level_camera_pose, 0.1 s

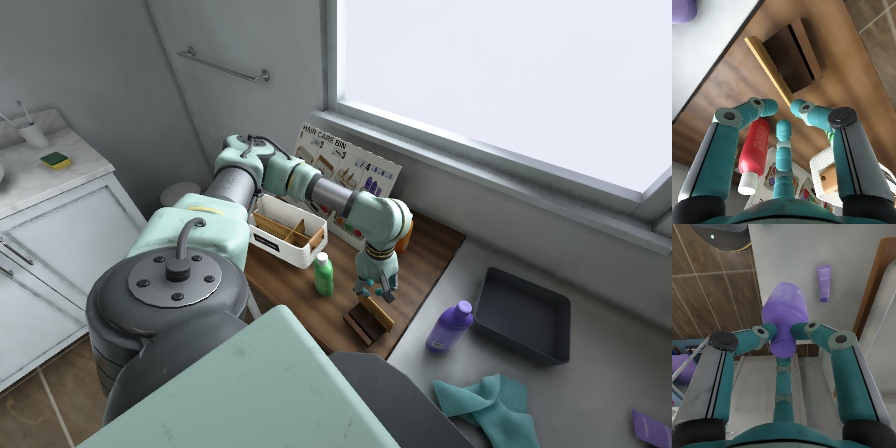R 541 242 -46, 0 100 0, 96 0 29, 20, tips 0 -18 146, 15 8 145, -17 9 146. L 86 596 357, -1 100 0, -79 -1 -62, 18, tips 0 17 147, 15 -8 147, -15 -9 146. Base. Head 49 46. Camera 724, 0 72 70, 100 0 0
R635560238500600500596500529020t500500500i500500500m500500500 L521649339499600500421499438018t500500500i500500500m500500500 B500500500 E500500

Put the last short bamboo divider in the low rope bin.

R635560239500600500596500529006t499522488i470485478m535480471 L521651340499600500421499438019t500501500i501499500m499500500
